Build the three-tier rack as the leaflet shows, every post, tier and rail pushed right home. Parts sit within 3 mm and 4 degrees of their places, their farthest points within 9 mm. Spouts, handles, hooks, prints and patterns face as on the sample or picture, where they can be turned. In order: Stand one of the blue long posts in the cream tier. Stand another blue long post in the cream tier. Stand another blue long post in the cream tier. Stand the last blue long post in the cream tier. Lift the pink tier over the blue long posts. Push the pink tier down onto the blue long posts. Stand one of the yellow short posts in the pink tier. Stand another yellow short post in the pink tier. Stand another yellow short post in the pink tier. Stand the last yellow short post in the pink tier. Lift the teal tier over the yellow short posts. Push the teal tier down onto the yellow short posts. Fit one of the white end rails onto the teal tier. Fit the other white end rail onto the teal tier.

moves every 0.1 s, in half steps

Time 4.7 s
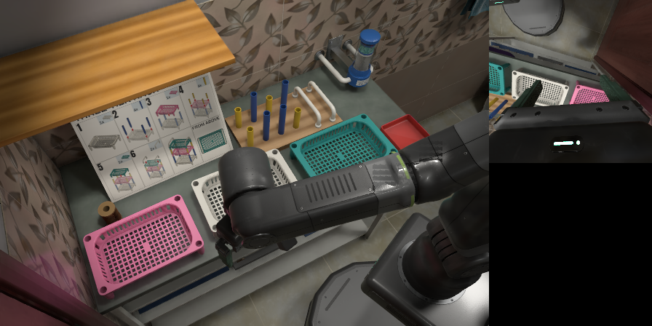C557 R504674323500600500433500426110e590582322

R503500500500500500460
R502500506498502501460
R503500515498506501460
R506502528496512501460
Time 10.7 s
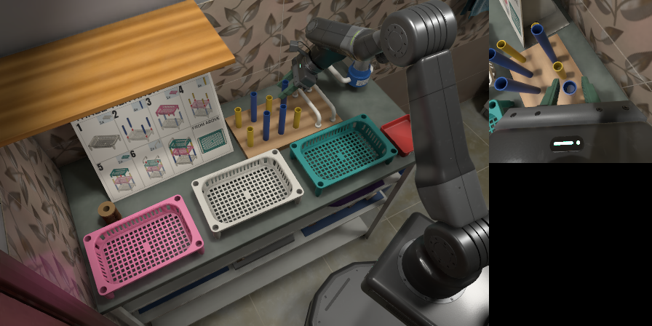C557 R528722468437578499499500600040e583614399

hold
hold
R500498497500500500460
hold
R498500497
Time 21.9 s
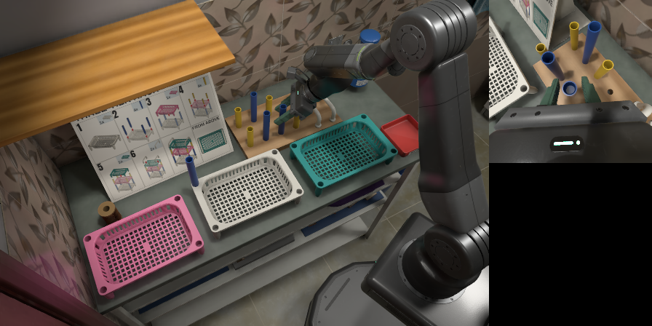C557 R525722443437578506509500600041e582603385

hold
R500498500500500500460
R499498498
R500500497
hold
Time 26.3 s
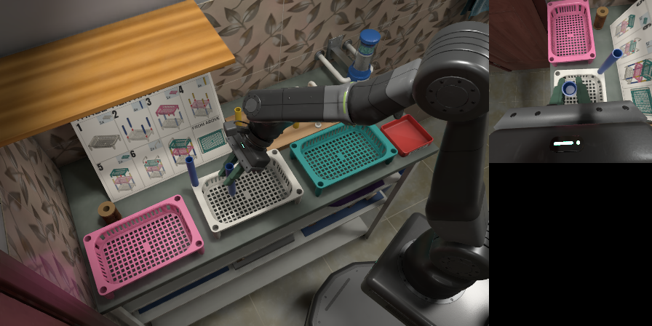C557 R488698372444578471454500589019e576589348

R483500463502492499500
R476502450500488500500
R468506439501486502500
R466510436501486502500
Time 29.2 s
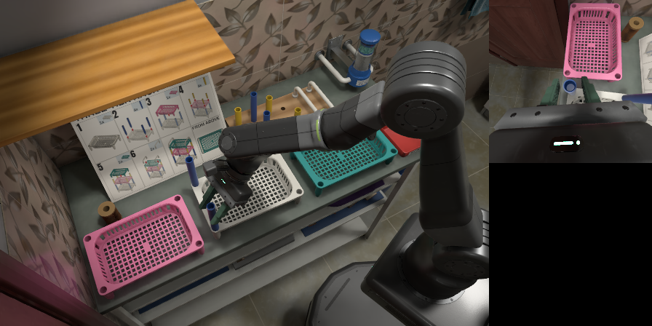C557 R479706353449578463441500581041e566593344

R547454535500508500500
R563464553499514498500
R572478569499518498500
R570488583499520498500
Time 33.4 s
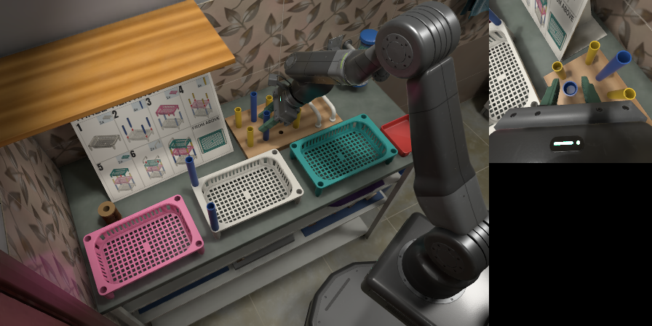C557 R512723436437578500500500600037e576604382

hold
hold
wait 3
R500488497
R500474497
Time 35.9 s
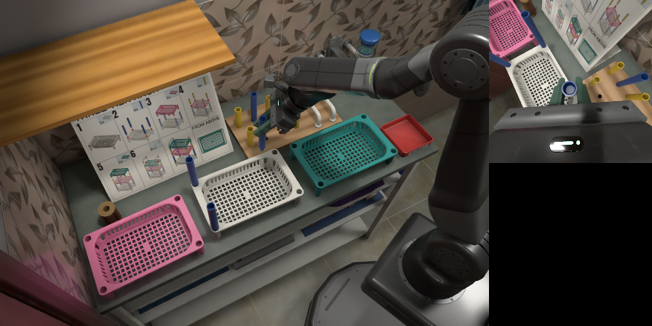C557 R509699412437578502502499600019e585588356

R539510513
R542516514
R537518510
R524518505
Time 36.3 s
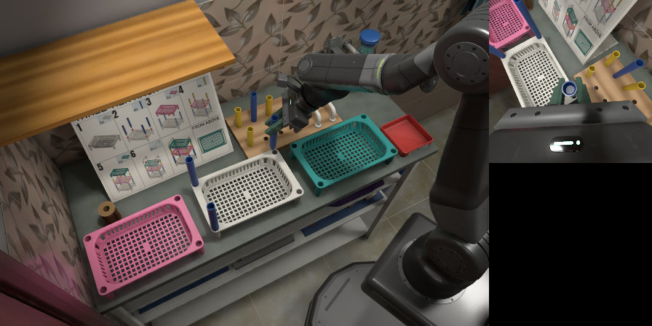C557 R517702415437578502502499600019e588588359

R510518500
R502520499
R502520499
R499522498
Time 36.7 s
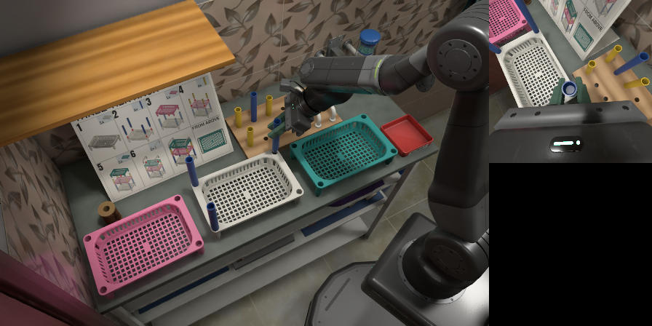C557 R518706415437578502502500600019e586589361

R498524497499500498500
R499524498
R500528497
R499530498
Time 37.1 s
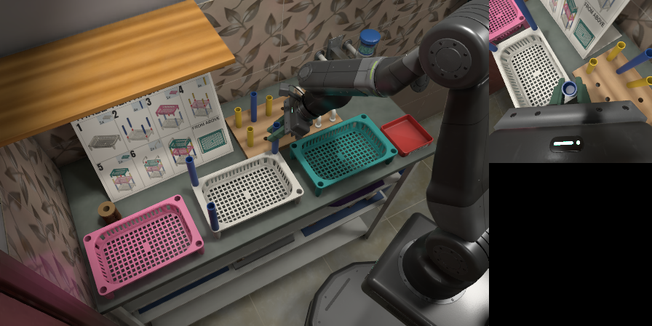C557 R518711415437578502502500600019e584591364

R498528497499500498500
R498524497
hold
hold
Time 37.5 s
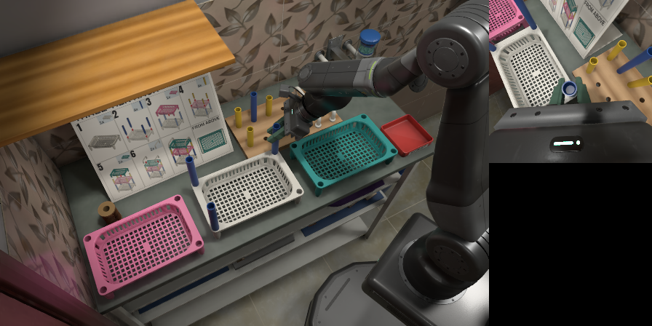C557 R518711415437578502502500600019e584591365

R500514497499500498517
R503504498500500500522
R503502498
hold
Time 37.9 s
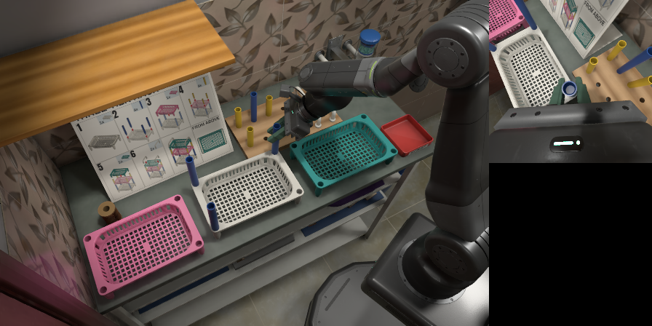C557 R518711415437578501502500600028e584591364

R502500499
hold
hold
hold
R506488498
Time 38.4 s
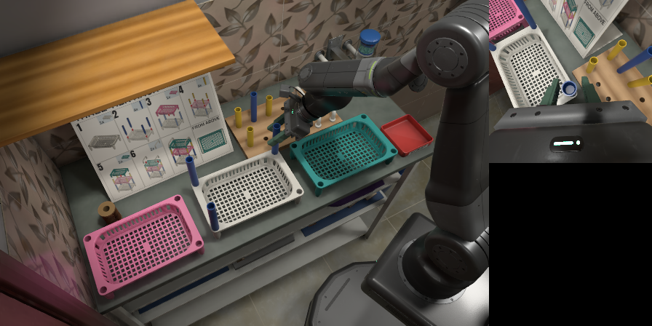C557 R518711415437578501502500600041e584591364

R509474499
R510456497
R507444500
R491440509499500498500
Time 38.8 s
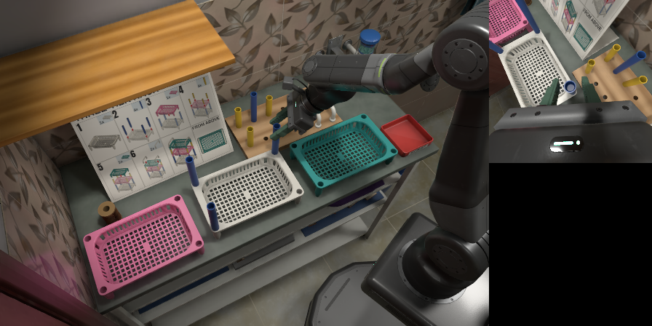C557 R520703415437578502503500600041e589588359

R474446522499500496500
R466464549
R468482572500502497500
R475502592500502497500
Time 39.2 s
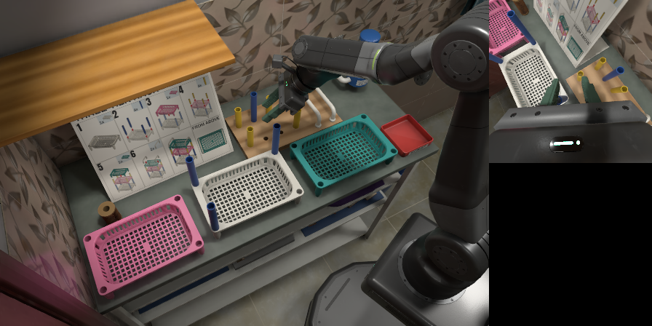C557 R514695425439580501503500600041e586589361

R483514599500500497500
R487524601
R488530595502500499500
R489536577
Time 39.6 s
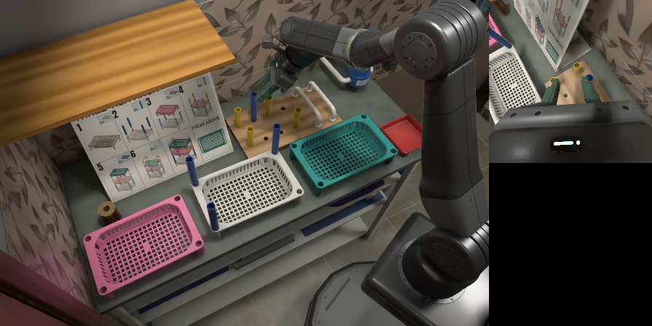C557 R510700447441581501503501600041e579599377

R491538559
R492532533
R492526513
R496512501
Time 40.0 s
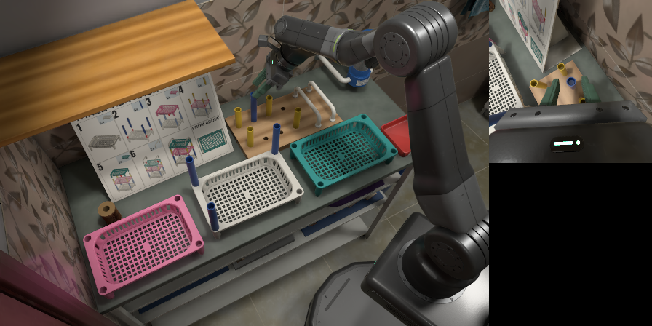C557 R508707456441581502503500600041e575606385

hold
hold
hold
R499508498
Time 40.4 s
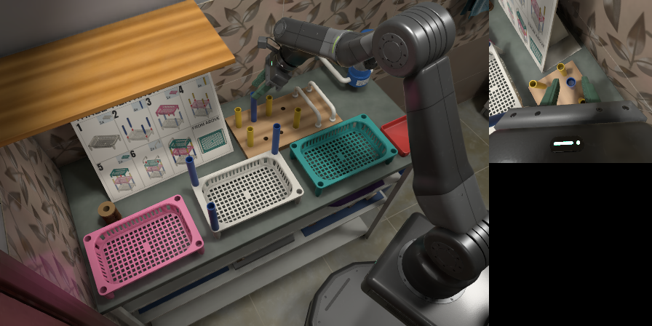C557 R508708456441581502503500600041e575606385

R494518499
R490532500
R487540499
R486546498
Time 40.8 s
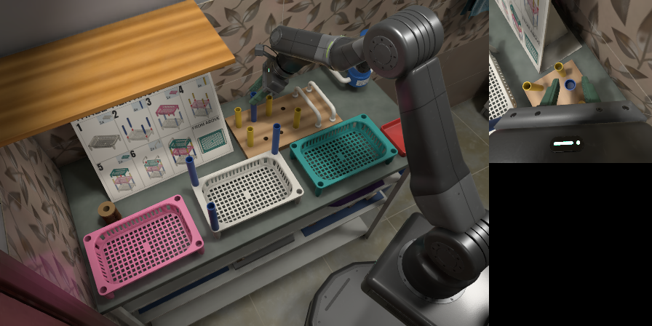C557 R505716456441581502503500600041e573609388

R488544497500502500500
R490536497
R494522499
R499510498
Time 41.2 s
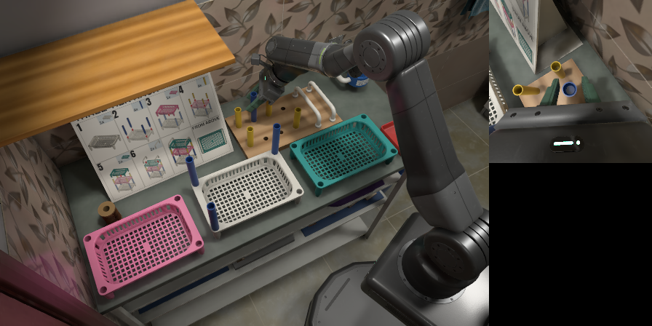C557 R503723456441581502504500600041e569613390

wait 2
R502498499500500500460
hold
R499500498
hold
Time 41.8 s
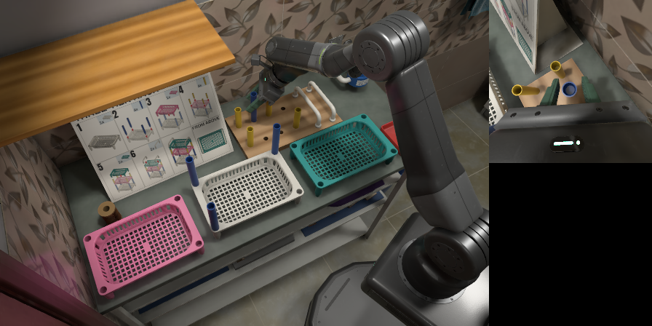C557 R503723456441581502504500600033e569614391

hold
hold
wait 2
R502486499
R502470499
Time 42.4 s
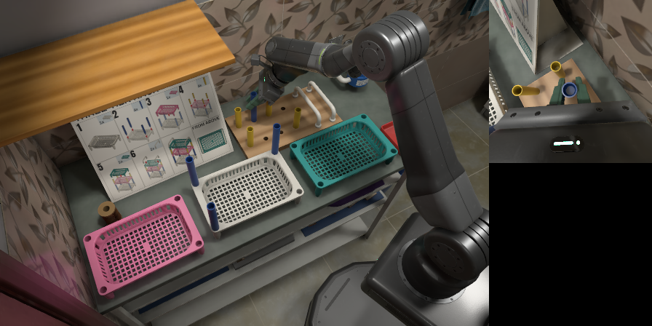C557 R503722456441581502504500600019e569613390

R504454495
R509444489
R523436471
R538436453
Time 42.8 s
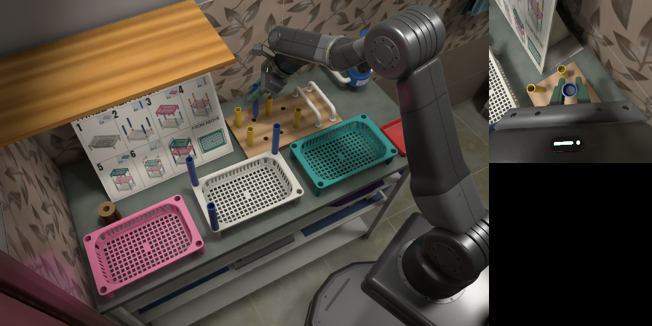C557 R506711453441581502504500600019e574606385

R550438436
R558446426
R561452421500502500500
R560458419
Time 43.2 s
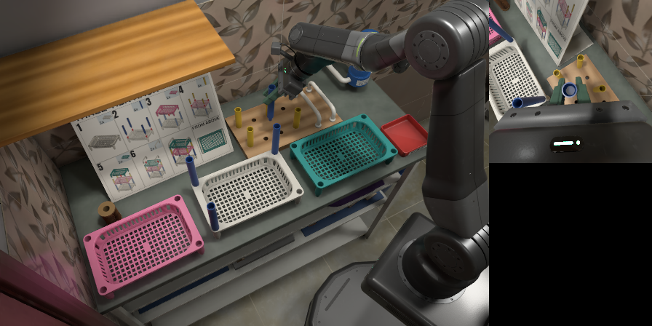C557 R517699438441581503505500600019e584593370

R557464414
R552470408500502497500
R544480401
R534490396500502500500
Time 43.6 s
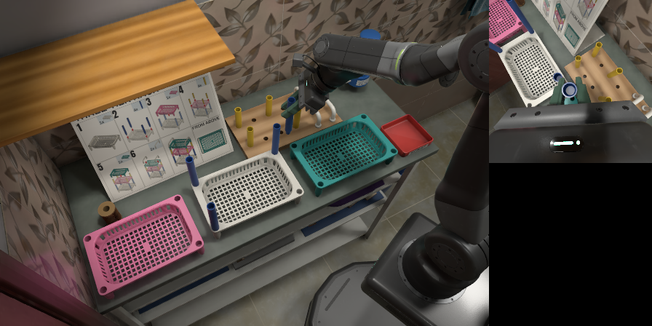C557 R529693419442581504506499600019e596584353

R521500393498502501500
R511510393497502500500
R507520394499502498500
R509526400500502500500
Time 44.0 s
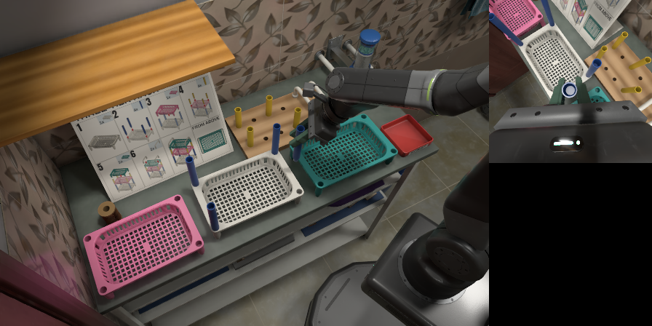C557 R532695396442581505508500600019e603580339

R512532415
R513536436
R509534464
R504528485
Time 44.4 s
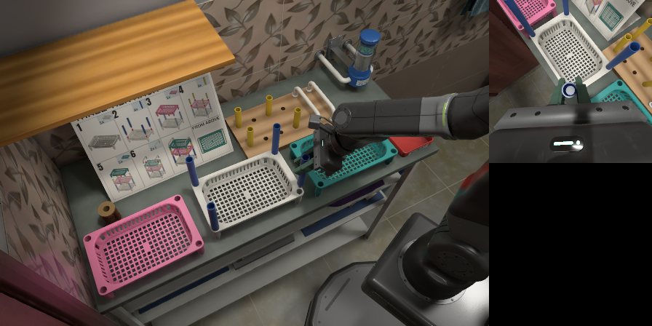C557 R534702382441581506509499600019e605580335

R500518497
hold
hold
R502498499
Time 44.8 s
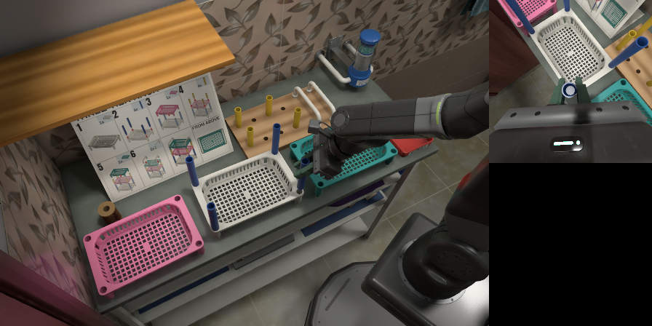C557 R534705382441581505509500600019e603580337

hold
R500502500
R499506498
R499512498
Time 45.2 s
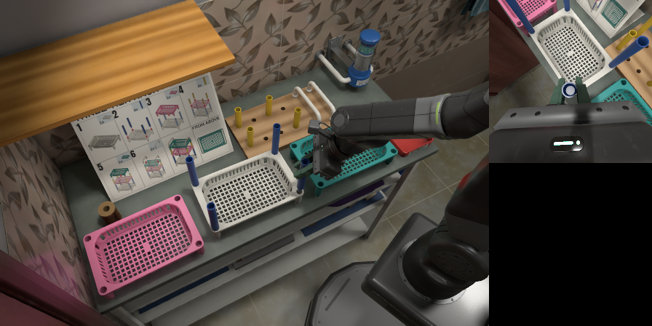C557 R534705382441581505509500600019e603580337

R502518499
R500522500
R498524501499500498500
R498524501
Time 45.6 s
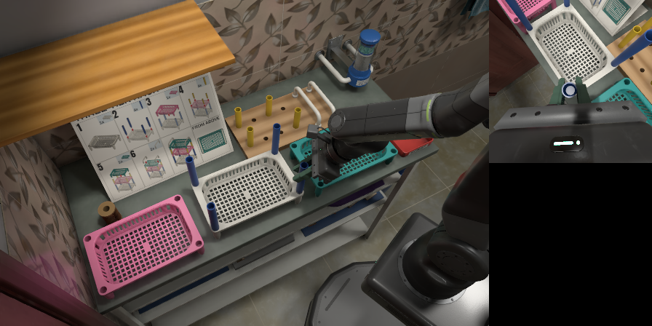C557 R534709382442581505509500600019e599581340

R497530500
R497532500
R497530500
hold
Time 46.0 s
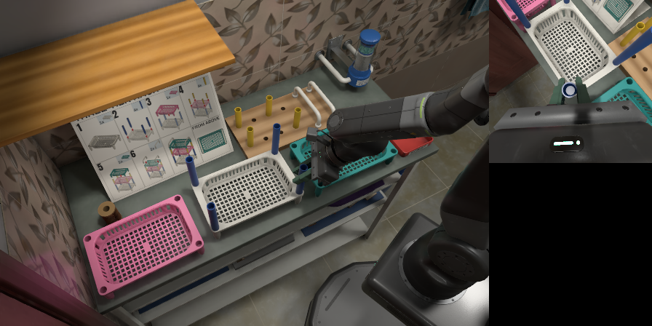C557 R534712382441581505509500600019e596582343

hold
R496526498
hold
R496524498499500498517
R499514498
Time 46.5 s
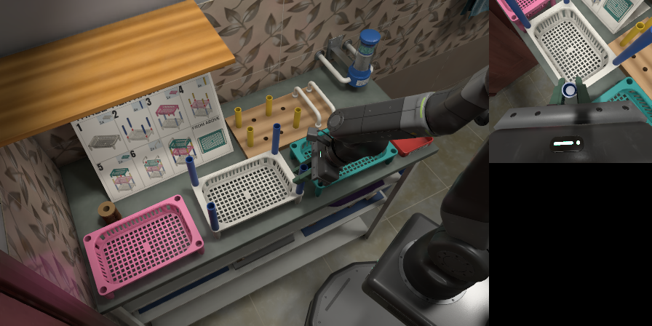C557 R534712382441581505509500600019e596582343

R502504499500500500522
R498494501
R503488498
R506484498
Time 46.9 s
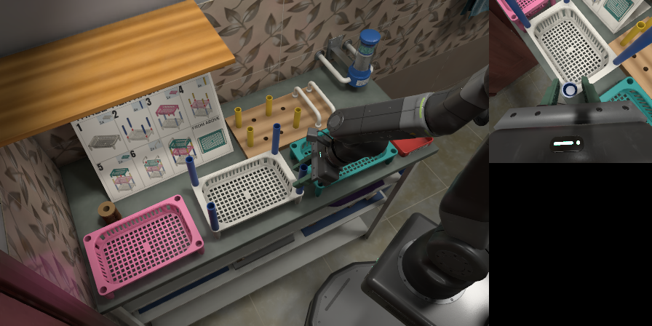C557 R534712382441581505509500600041e597582343

R507474500
R509464499
R502458496502498499500
R478458496503494500500
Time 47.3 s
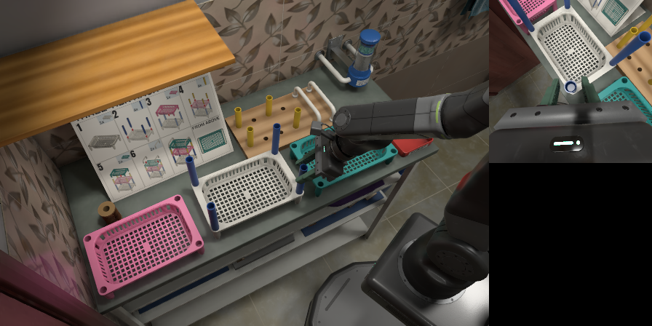C557 R535705381441581505508500600041e604580336

R450462496502490503500
R425464492504486502500
R408466485504482502500
R401470476505482504500
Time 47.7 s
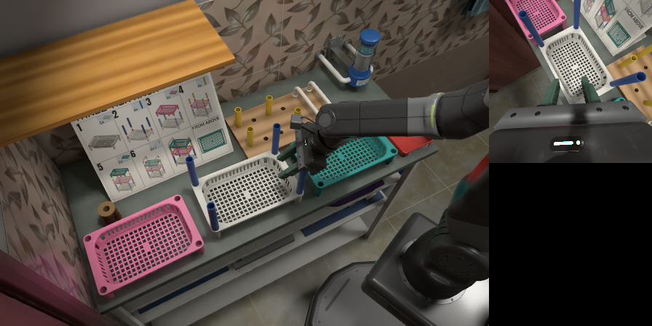C557 R523697380440580502500497600041e601580335

R400474468505482504500
R402476460504482505500
R406480452502484503500
R412484443502484503500
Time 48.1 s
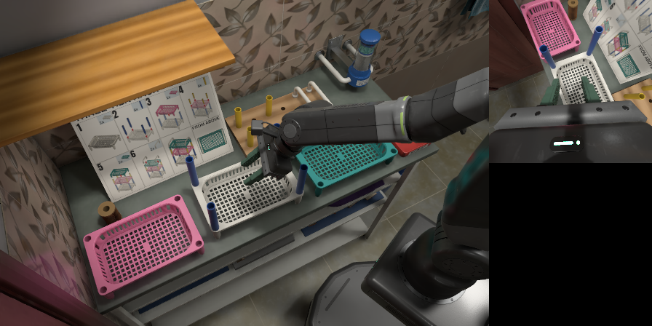C557 R499692371439579496485494599041e593582336

R415488433504484505500
R418498431505484504500
R421508429504484502500
R422520430503486500500
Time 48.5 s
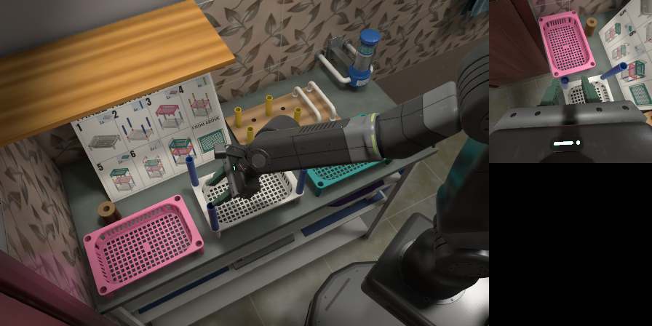C557 R481691356438578491474491596041e582585334

R423530435504486502500
R427542437504486502500
R433550438504486502500
R435556441506488501500
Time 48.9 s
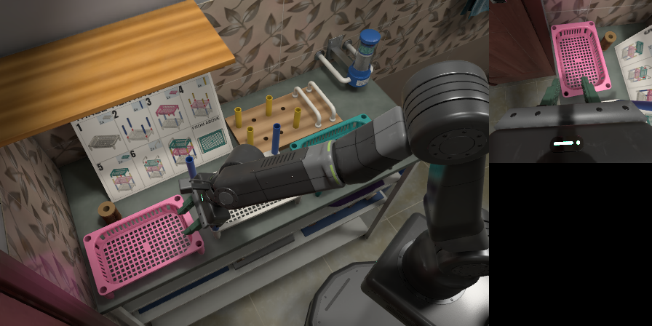C557 R464700342439578487464488593041e566591330

R436558443506488501500
R437562444503490500500
R440564452503492500500
R452560461503494500500
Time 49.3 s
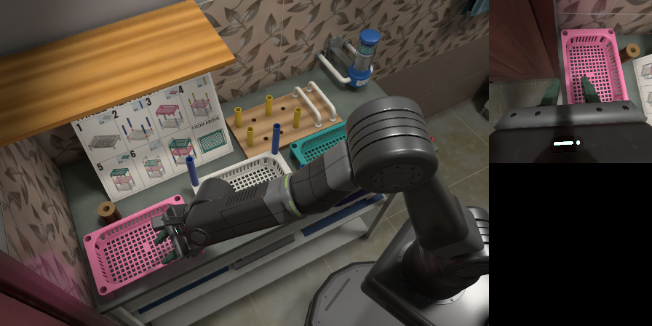C557 R450714331441579485457485589041e550602326

R463552470501494502500
R477540482
R488528494
R497512500
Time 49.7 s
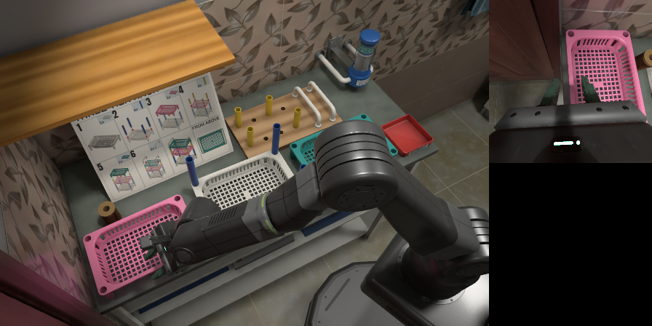C557 R444724326441579484455484588041e541609324

hold
hold
R503498500
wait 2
R504498502
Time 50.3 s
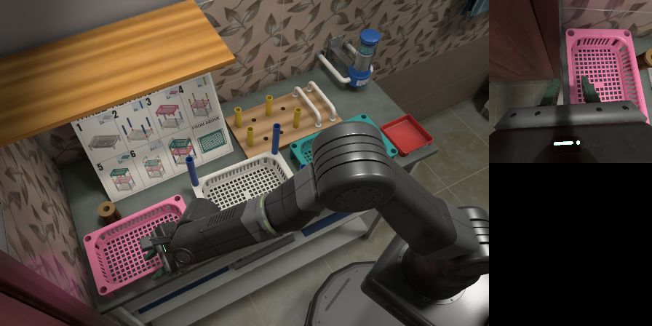C557 R443724326441579484455484588041e541609324

hold
hold
hold
R498508501
R494522502
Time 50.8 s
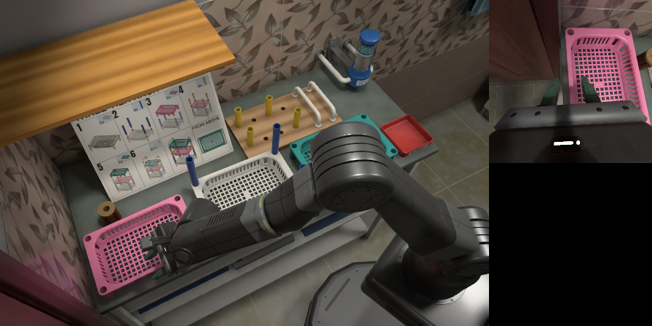C557 R443725326441579484455484588041e540610324

R488540501
R484548499
R487542499
R491528501501500502500
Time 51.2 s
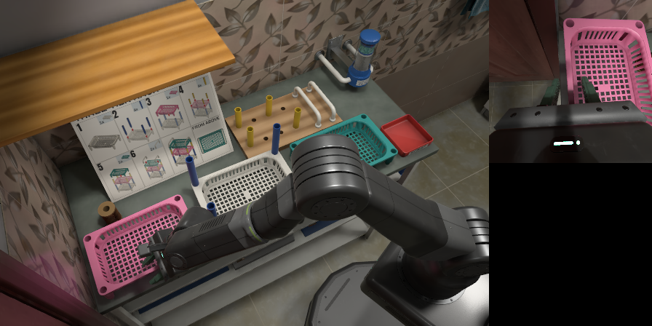C557 R440735327441579484455484588041e534616324

R498514501
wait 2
R503498500500500500460
hold
R500498500
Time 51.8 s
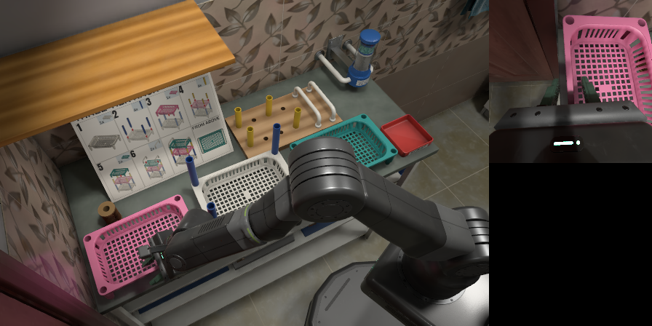C557 R439737327440579484455483588041e533618324

hold
hold
R503498500
hold
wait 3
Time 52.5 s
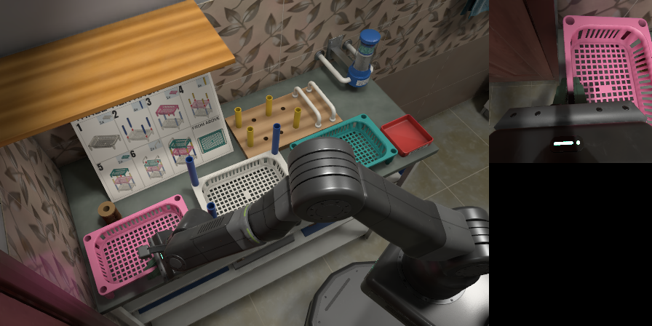C557 R439737327441579484455483588010e533618324

R503486500
R503472500
R501450504
R497432510501498502500
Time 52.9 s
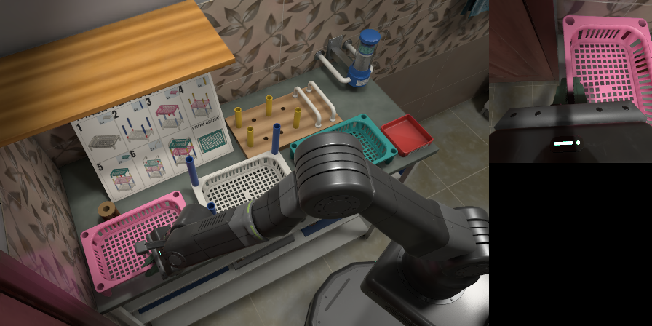C557 R439730327441579484455484588010e535615324

R494416522
R492406533504496502500
R496402542504496502500
R504404549504496502500
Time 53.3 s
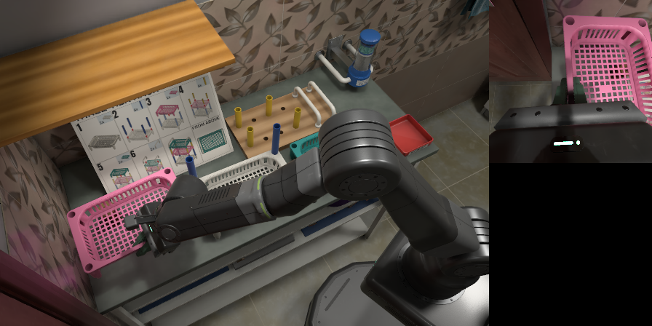C557 R437710335441579484453482586010e543607327

R514408554504496502500
R530414555503496500500
R549422551
R567432548
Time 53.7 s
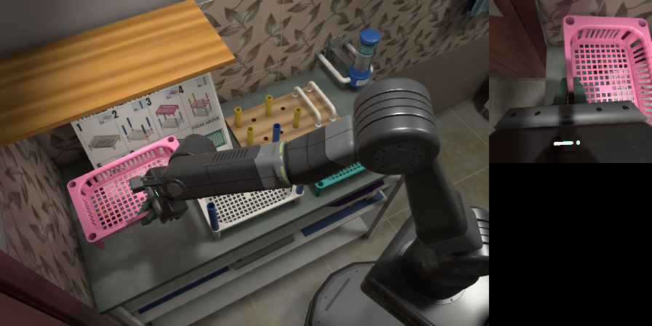C557 R443695345441579483451481585010e554598332

R581442543
R587448538501502502500
R590456536500502500500
R595462535499502498500
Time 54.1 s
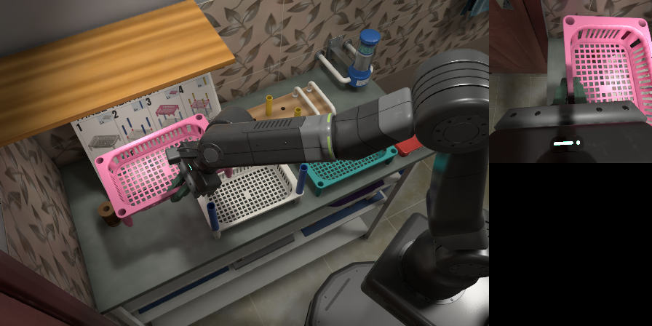C557 R464683354440579483452482586010e571589335

R597470535499504498500
R599476534500504500500
R602484532500506500500
R600492529500506500500
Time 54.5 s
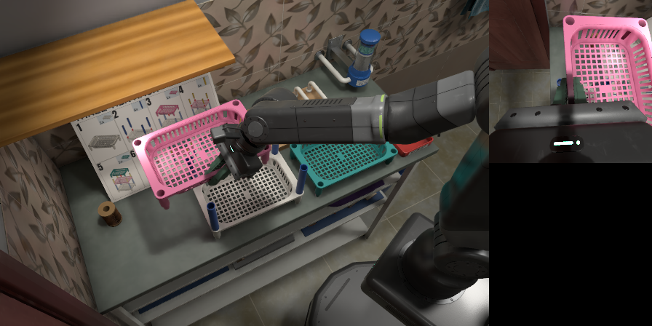C557 R485678361440579485455483588010e588583334

R588498523499504498500
R572504517499504498500
R551506510
R534504505503502500500
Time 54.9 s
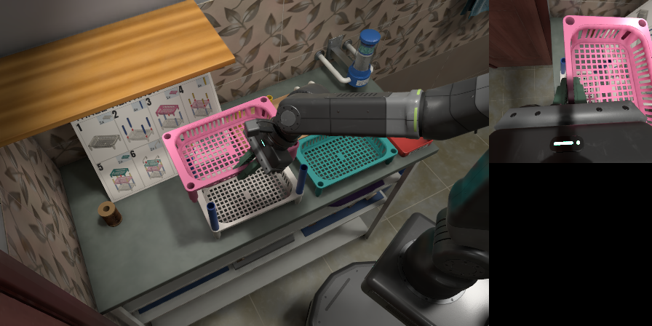C557 R499679365440579486457484589010e599580333

R517502503
hold
R500498500500500500500
R500498500
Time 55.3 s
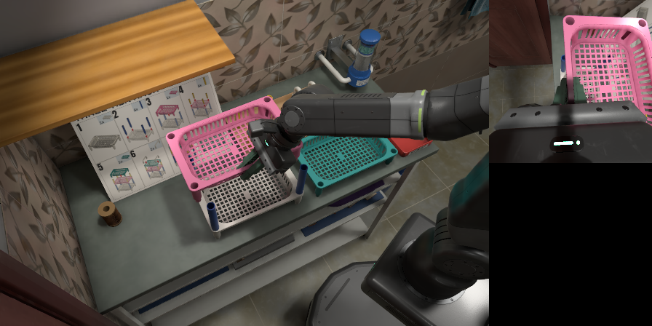C557 R500680365440579486457483589010e601580332

R503498500
R510502500
R518508501501502502500
R527516503
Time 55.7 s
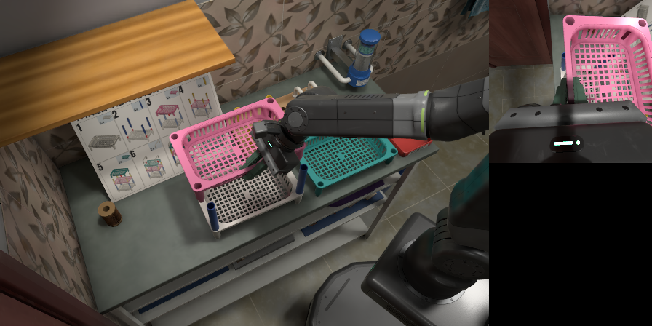C557 R501681365440579486458483589010e601580332

R532522504
R524522502
R513520501
R504516499502502499500
